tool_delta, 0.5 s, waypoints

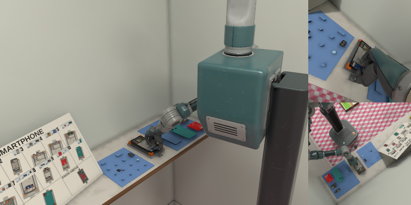R -37 752 1128, 0 100 -1, -70 0 71, 14, tips 17 26 106, 17 67 108, 6 43 74, -10 40 66, -21 39 59. Base. Camera 1630, -2 41 91, 100 5 0

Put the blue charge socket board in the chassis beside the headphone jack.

R506496502500500500499t500500500i500500500m500500500r500500500l500500500 B500500500
